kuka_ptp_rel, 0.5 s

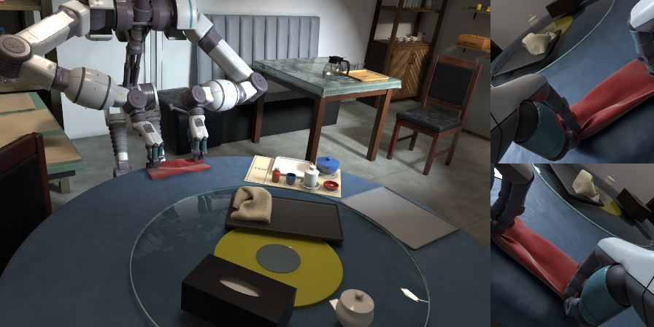R joints 96 49 -112 125 20 -65 91, 564 -107 28, 0 0 -100, 99 17 0, 0, tips 22 52 151, 30 69 154, 6 67 153. L joints 55 42 -64 125 13 -82 68, 568 78 32, 1 -1 -100, -100 4 -1, 0, tips 22 -56 151, 31 -72 155, 6 -64 152. Torso joints 484. Base. Camera 2048 -608 794, -76 48 -43, 49 86 9

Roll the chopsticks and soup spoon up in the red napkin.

R: PTP_REL {A1 -0.04, A2 -0.10, A3 0.04, A4 0.03, A5 -0.01, A6 -0.12, A7 0.05}
R: GRIP(27.9)
R: SET_thumb({thumb_x -1.0, thumb_y -22.2, thumb_z 3.9})
R: SET_index({index_x 0.1, index_y 18.4, index_z 2.6})
R: SET_middle({middle_x -1.0, middle_y 12.5, middle_z 2.0})
L: GRIP(28.2)
L: SET_thumb({thumb_x -1.7, thumb_y 33.1, thumb_z 7.5})
L: SET_index({index_x 0.1, index_y -23.0, index_z 5.0})
L: SET_middle({middle_x -0.7, middle_y -17.5, middle_z 2.5})
